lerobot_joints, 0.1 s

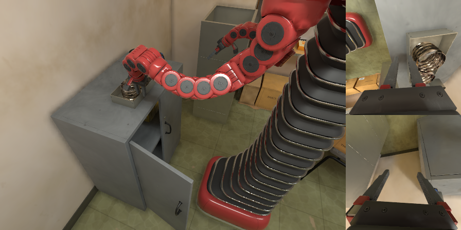R joints 61 0 29 35 65 -27 6, 407 -454 957, 54 -20 -82, 34 94 0, 80. L joints -24 12 29 19 65 -35 -74, 636 118 985, 15 -28 -95, 99 3 15, 25. Torso joints 814. Camera 180 779 1616, 28 -65 -71, -92 -39 -1
{"right_j1.pos": 60.7, "right_j2.pos": 0.1, "right_j3.pos": 29.1, "right_j4.pos": 35.4, "right_j5.pos": 65.5, "right_j6.pos": -26.6, "right_j7.pos": 5.9, "right_grip.pos": 100, "left_j1.pos": -24.3, "left_j2.pos": 12.4, "left_j3.pos": 29.0, "left_j4.pos": 18.8, "left_j5.pos": 65.4, "left_j6.pos": -35.4, "left_j7.pos": -74.0, "left_grip.pos": 31, "t1.pos": 814.3}

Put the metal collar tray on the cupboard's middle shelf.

{"right_j1.pos": 60.9, "right_j2.pos": 0.2, "right_j3.pos": 29.0, "right_j4.pos": 35.4, "right_j5.pos": 65.5, "right_j6.pos": -26.6, "right_j7.pos": 5.9, "right_grip.pos": 100, "left_j1.pos": -32.1, "left_j2.pos": 13.0, "left_j3.pos": 28.0, "left_j4.pos": 19.2, "left_j5.pos": 57.6, "left_j6.pos": -35.0, "left_j7.pos": -68.1, "left_grip.pos": 31, "t1.pos": 814.0}
